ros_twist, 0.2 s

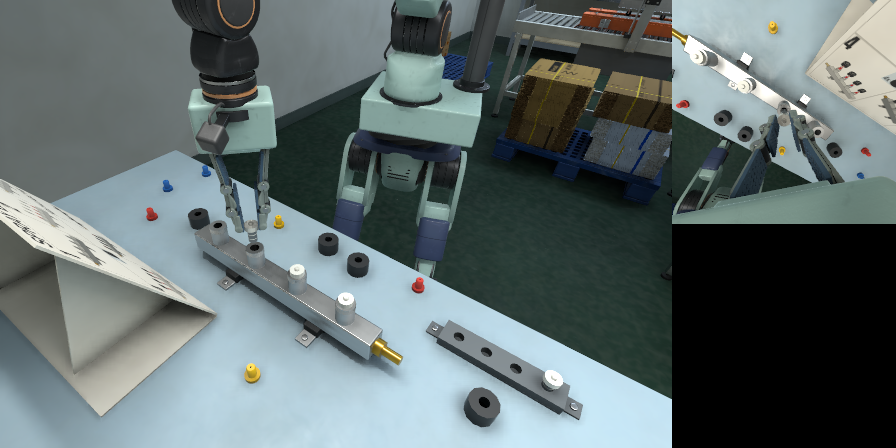R 554 -150 151, 0 0 -100, 51 -86 0, 21. Base. Camera 931 101 496, -74 -23 -63, -31 95 3

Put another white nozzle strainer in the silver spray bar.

twist: {linear: {x: -0.001, y: 0.002, z: -0.034}, angular: {x: 0.00, y: 0.00, z: 0.00}}
gripper: {position: 0.000}
cmd_vel: {linear: {x: 0.000, y: 0.000}, angular: {z: 0.00}}
